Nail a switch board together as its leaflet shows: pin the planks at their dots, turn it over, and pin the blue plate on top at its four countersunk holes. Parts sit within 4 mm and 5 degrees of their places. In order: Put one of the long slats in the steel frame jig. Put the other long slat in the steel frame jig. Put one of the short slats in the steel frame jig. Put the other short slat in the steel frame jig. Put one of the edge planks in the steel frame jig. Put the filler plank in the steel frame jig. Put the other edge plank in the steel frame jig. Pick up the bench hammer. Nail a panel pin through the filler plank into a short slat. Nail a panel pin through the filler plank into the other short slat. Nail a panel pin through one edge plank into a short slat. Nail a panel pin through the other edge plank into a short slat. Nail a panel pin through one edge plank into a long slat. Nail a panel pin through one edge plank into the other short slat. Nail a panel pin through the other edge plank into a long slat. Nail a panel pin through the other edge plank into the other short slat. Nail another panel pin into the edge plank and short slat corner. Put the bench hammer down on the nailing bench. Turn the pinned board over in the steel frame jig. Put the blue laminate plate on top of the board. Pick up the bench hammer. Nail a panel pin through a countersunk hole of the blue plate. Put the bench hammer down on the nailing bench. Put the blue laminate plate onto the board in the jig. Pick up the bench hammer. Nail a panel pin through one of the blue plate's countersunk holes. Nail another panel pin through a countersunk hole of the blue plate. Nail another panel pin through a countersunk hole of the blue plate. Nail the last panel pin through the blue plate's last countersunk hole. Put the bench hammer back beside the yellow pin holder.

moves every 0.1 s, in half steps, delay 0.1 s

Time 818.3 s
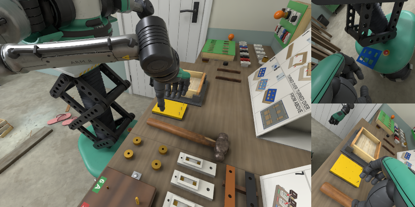C539 R504566336502600505541494591046t515516624i521577625m504577625r487577621l473580609e414522304 L494655497500600500562499579005t517468606i518439607m506456574r491460566l478462559e481534539

Re502524495 L500528500e502530501
R500498500e503528493 L499534502e502534501
Re503530493 L500536500e503534503
Re506532492 L499538502e504536502
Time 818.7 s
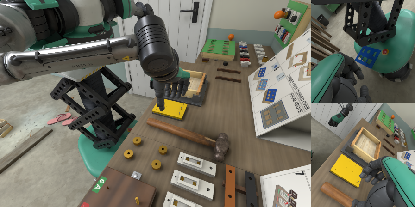C539 R504566336502600505541494591046t515516624i521577625m504577625r487577621l473580609e414527303 L494660497499600500562500579005t517468606i518439607m506456574r491460566l478462559e481540539

Re506536492 L500540500e506538501
Re508536492 L500542500e506538501
R500498500e508538491 L498546499e509542500
Re510542491 L500546500e511542500
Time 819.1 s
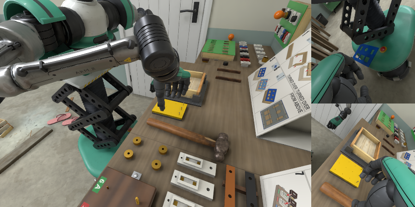C539 R504566336502600505541494591046t515516624i521577625m504577625r487577621l473580609e415534301 L494669497499600500562500579005t517468606i518439607m506456574r491460566l478462559e482547539

Re513544490 L500546500e512542499
Re515544491 L502546501e512542499
R500498500500500500500e515544491 L500548500e514542497
Re517546492 L497548501e514542497
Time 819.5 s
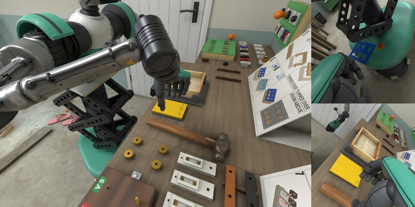C539 R504566336502600505541494591046t515516624i521577625m504577625r487577621l473580609e418542300 L494678497499600500562500579005t517468606i518439607m506456574r491460566l478462559e485556539

R501498498e518544493 L500546500e515540496
Re518538493 L500540500e514536497
R500498500e521540492 L503540499e517534496
Re524546491 L497540501e521534496
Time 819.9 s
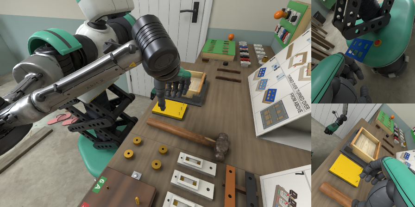C539 R504565336503600505541494591046t515516624i521577625m504577625r487577621l473580609e421551298 L494688497500600500562500579005t517468606i518439607m506456574r491460566l478462559e487564538

Re527548492 L503538499e524530495
R500500500e527546492 L500534500e523526493
R500500500e525540493 L503532499e520524494
Re522530494 L501528498e518522495
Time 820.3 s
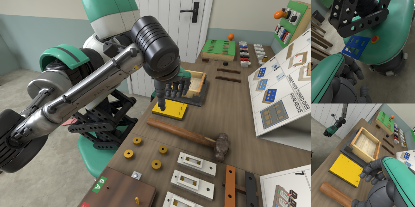C539 R504566336503600505541494591046t515516624i521577625m504577625r487577621l473580609e426561296 L494696497499600500562500579005t517468606i518439607m506456574r491460566l478462559e492570537

Re519524497 L500524500e513520495
R500502500e516522498 L499520502e511516496
R500502500e512516499 L500516500e508512497
R500506500e510514498 L500512500e506512496
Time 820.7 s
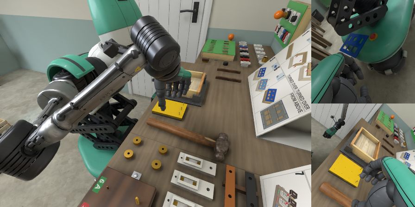C539 R504565336503600505541494591046t515516624i521577625m504577625r487577621l473580609e430566295 L494701497500600500562500579005t517468606i518439607m506456574r491460566l478462559e495574536

L501506498
L500502500501500498500
hold
hold
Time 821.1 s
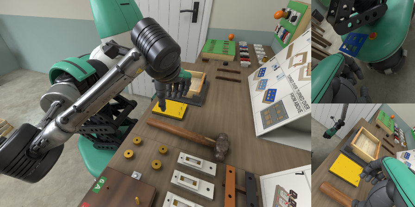C539 R504566336502600505541494591046t515516624i521577625m504577625r487577621l473580609e431568295 L495702497500600500562500579005t517468606i518439607m506456574r491460566l478462559e496575535

L500502500
hold
hold
Lt500501502i499498503m500500501
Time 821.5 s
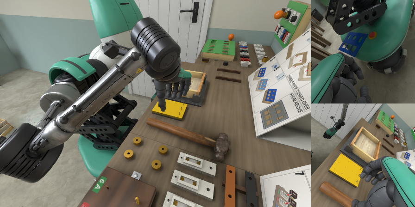C539 R504566336502600505541494591046t515516624i521577625m504577625r487577621l473580609e431568295 L495702497500600500562499579005t517468606i518439607m506456574r491460566l478462559e496575535

Lt501508510i498487513m499498515
R500500500 Lt500522517i501471518m498481539
Lt497535515i505462512m497452547
Lt499534507i506471503m499443533
Lt499521500i505489499m502457511
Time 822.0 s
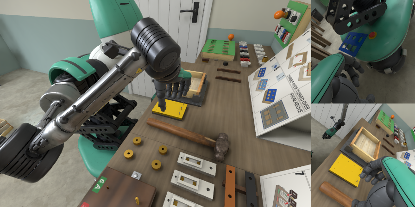C539 R504566336502600505541494591046t515516624i521577625m504577625r487577621l473580609e431568295 L495702497500600500562499579051t517489624i519409626m504438614r491460566l478462559e496575535

Lt499510498i502496499
Lm502493499
hold
L499500493500502500500t500496501i500507501m500505500
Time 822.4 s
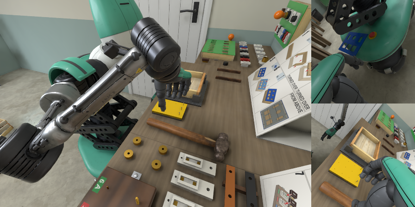C539 R504566336502600505541494591046t515516624i521577625m504577625r487577621l473580609e431568295 L495702497500600500562499579096t515511623i523394624m506395625r491460566l478462559e496575535

L500506470500510500500t500490501i500512501m500511500
L501510444499520502500t500486501i501512500m500513500
L501514424499528502500t500487500i501511500m500512500
L503516414500530500500t500489500i500512500m500512500
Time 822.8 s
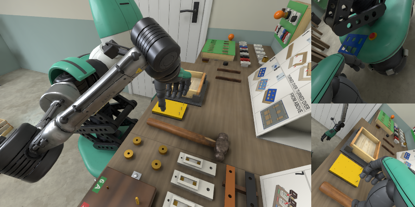C539 R504566336502600505541494591046t515516624i521577625m504577625r487577621l473580609e431568295 L494703491500600500567500574082t515502625i523406625m506405625r491460566l478462559e495579535

L503516408501532498500t500488500i500513500m500512500
L503516408500532500500t500487500i500512500m500512500e501586477
L502518409500532500500t500489500i500510500m500512500
L500518410500532500500t500492500i500505500m500505500
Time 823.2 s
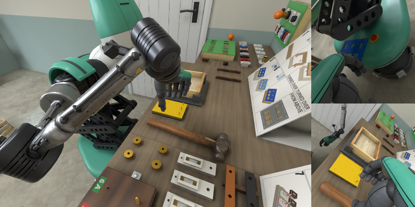C539 R504566336502600505541494591046t515516624i521577625m504577625r487577621l473580609e431568295 L495707473500600500582500558052t515487625i524421625m506420625r491460566l478462559e494595533

L493518412500532500500t500498500i500503500m500504500
L484518412500532500500t500497500
L469522417500532500500t500497499i500503499m500503499r500500499l501499500
L458522421501532498500t499500500i500501500m500501500r499500500
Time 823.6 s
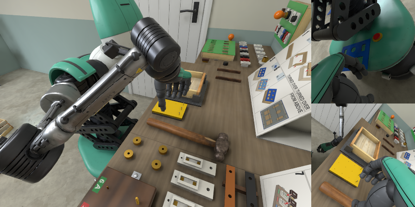C539 R504566336502600505541494591046t515516624i521577625m504577625r487577621l473580609e431568295 L494711455499600500593501538038t515480625i524427625m506427625r491460566l478462559e495613523

L448522425501532498500t500499500
L446522428500530500500l500500501
L444522429498528499500
L444522429498528499500
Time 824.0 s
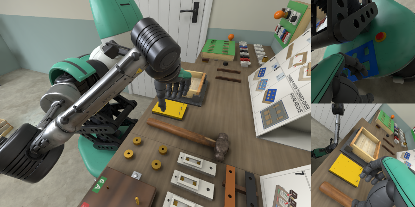C539 R504566336502600505541494591046t515516624i521577625m504577625r487577621l473580609e431568295 L484715440500600500599500517036t515479624i524428625m506428625r490460566l479461559e496626511

L446522433500528500500
L451520437500526500500
L461516450500522500500t500501500
L473510466500514500500
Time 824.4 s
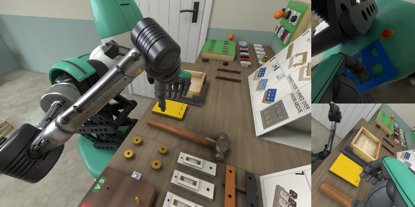C539 R504566336502600505541494591046t515516624i521577625m504577625r487577621l473580609e431568295 L474720426500600500600500497035t515478624i524428625m506428625r490460566l479461560e494636496

L488504484500508500500
hold
L498498499498500499500
hold
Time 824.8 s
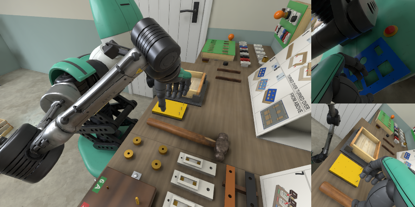C539 R504566336502600505541494591046t515516624i521577625m504577625r487577621l473580609e431568295 L470721422500600500599500490036t515479624i524428625m506428625r490460566l479461560e493638490

hold
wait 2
L500500500
L502502501
hold
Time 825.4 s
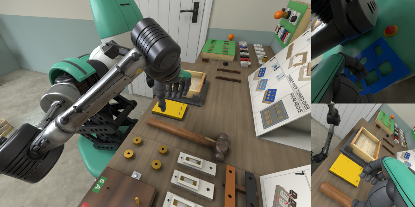C539 R504566336502600505541494591046t515516624i521577625m504577625r487577621l473580609e431568295 L470721422501600499600499490036t515479624i524428625m506428625r490460566l479461560e493638491

hold
hold
L513506499
L525512498499500502500
L531514498
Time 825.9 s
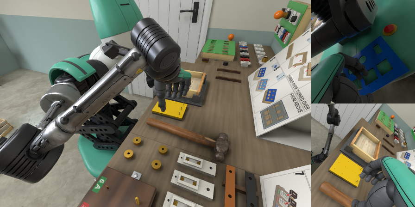C539 R504566336502600505541494591046t515516624i521577625m504577625r487577621l473580609e431568295 L472723422501600499600499490036t515479624i524428625m506428625r490460566l479461560e493638490

L525512498499500502500
L515508500
hold
L502500501
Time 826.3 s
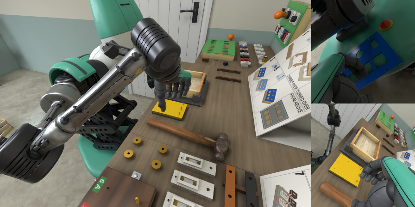C539 R504566336502600505541494591046t515516624i521577625m504577625r487577621l473580609e431568295 L476725421499600499600501490036t515479624i524428625m506428625r490460566l479461560e495638488

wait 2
Li500498500
Lt500508502i498490502m499508496
Lt500519502i496479502m499525477
Lt500527499i495476499m500526462
Lt500525497i494478496m502516461
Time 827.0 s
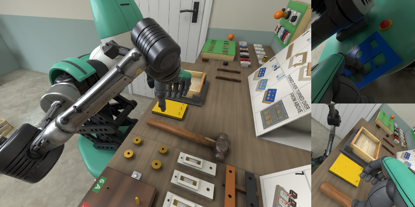C539 R504566336502600505541494591046t515516624i521577625m504577625r487577621l473580609e431568295 L476725421499600499600501490044t515488626i522417628m504440618r490460566l479461560e495638488

Li495486497m501505476
Lm500502490
Lm500501494
hold
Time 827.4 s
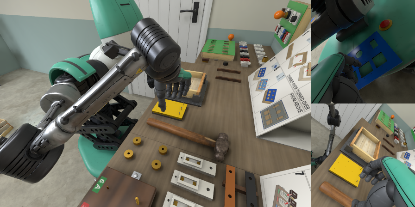C539 R504566336502600505541494591046t515516624i521577625m504577625r487577621l473580609e431568295 L476725421499600499600501490071t515512623i516394624m506457579r490460566l479461560e495638488

Lt500490501i499504501
Lt500484501i499510501
Lt500485499i500512501
Lt500488493i500510499
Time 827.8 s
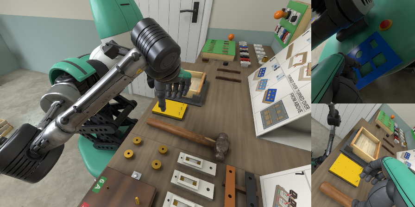C539 R504566336502600505541494591046t515516624i521577625m504577625r487577621l473580609e431568295 L476725421499600499600501490059t515503624i515401626m506457575r490460566l479461560e495638488

Lt501488485i500510491
Lt501490485i501511484
Lt501491489i501510484
Lt501490495i501509490
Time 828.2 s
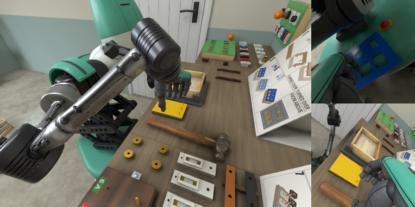C539 R504566336502600505541494591046t515516624i521577625m504577625r487577621l473580609e431568295 L476725421499600499600501490034t516486611i515418617m506457575r490460566l479461560e495638488

Li501510497
Li501505500
Lt500499500i501505500
Li500503500
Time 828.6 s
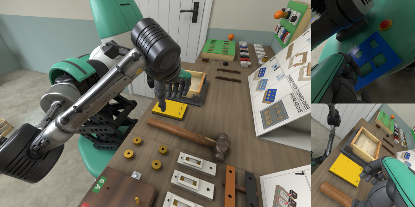C539 R504566336502600505541494591046t515516624i521577625m504577625r487577621l473580609e431568295 L476725421499600499600501490019t517477606i517429608m506457575r490460566l479461560e495638488

Li500503500
Lt500498500i500501500
Lt500497499i501504498m500500499r500499499l500500499
Lt500499500i500501500r500499500l501500500
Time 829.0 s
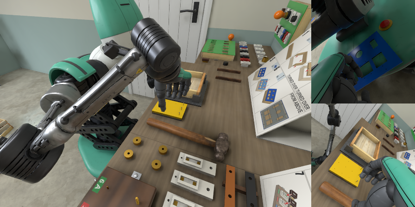C539 R504566336502600505541494591046t515516624i521577625m504577625r487577621l473580609e431568295 L476725421499600499600501490016t517476606i517432608m506457575r490460566l479461560e495638488

Lt500498499i500502499
Lt500499501i499499501
Lm500500501
Li500499501
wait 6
L494502499
L484508502
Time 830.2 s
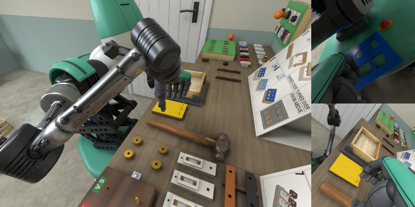C539 R504566336502600505541494591046t515516624i521577625m504577625r487577621l473580609e431568295 L476725421499600499600501490013t517473607i517433608m506457575r490459566l479461560e495638488

L480510502
hold
hold
hold
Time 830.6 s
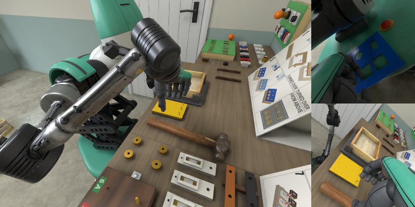C539 R504566336502600505541494591046t515516624i521577625m504577625r487577621l473580609e431568295 L473726422499600499600501490013t517473607i517433608m506457575r490459566l479461560e493639488

L491510500
L484520502
L480526502
L486526503
L491524500
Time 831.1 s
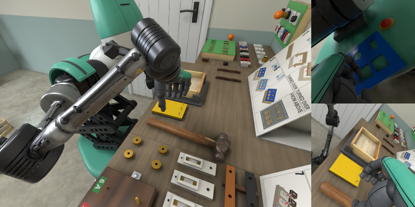C539 R504566336502600505541494591046t515516624i521577625m504577625r487577621l473580609e431568295 L471730422499600499600501490014t517473607i517433608m506457575r490459566l479461560e492640487

L496516500
L500508500
L500502500
hold
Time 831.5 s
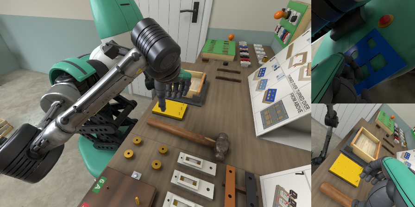C539 R504566336502600505541494591046t515516624i521577625m504577625r487577621l473580609e431568295 L470733422499600499600501490014t517473607i517433608m506457575r490459566l479461560e491641486

hold
L500492500
L500488500
L500490500
hold
